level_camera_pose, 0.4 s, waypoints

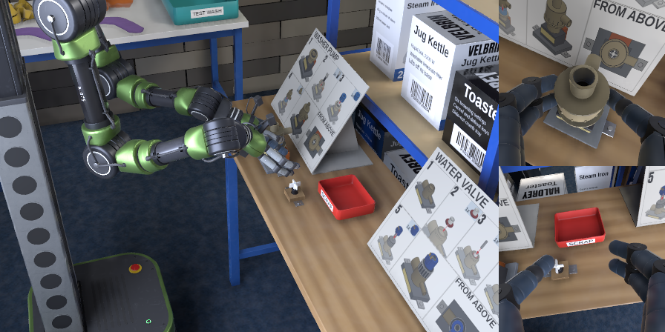R 86 877 1264, 77 62 18, 23 0 -97, 60, tips 0 -40 145, 12 38 146, -12 38 146. L 60 951 1499, 64 59 50, 61 0 -79, 48, tips 0 32 144, 12 -33 147, -12 -32 146. Base. Camera 1904, -1 58 82, 100 1 0
R521719566577562518523500403060t500500500i500500500m500500500 L515738625564559550561500421048t500500500i500500500m500500500 B500500500

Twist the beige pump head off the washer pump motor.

R521719566577562517523500403061 L515731626565559548559500419033t500468488i500527492m500527492
